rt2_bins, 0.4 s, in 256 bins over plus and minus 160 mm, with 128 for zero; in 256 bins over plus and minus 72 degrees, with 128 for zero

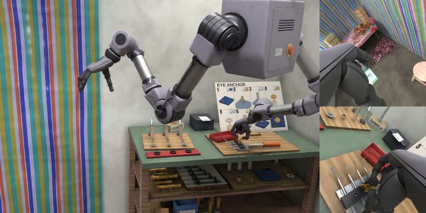R 231 -343 59, 0 1 -100, 99 -16 0, 9, tips 15 29 108, 22 63 110, 5 44 74, -11 41 66, -27 38 60. L 507 353 383, 5 0 -100, -68 -73 -4, 96, tips 15 12 123, 26 -105 124, 5 -106 125, -16 -106 122, -40 -102 103. Base. Camera -596 1169 704, 65 -70 -28, -73 -69 3

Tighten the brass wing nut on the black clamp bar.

0 128 128 119 128 128 128 236 128 130 128 128 127 128 128 128 128 128 128 128 128 128 128 128 128 128 128 128 128 0 128 128 128 128 128 128 128 128 128 128 128 128 128 128 128 128 128 128
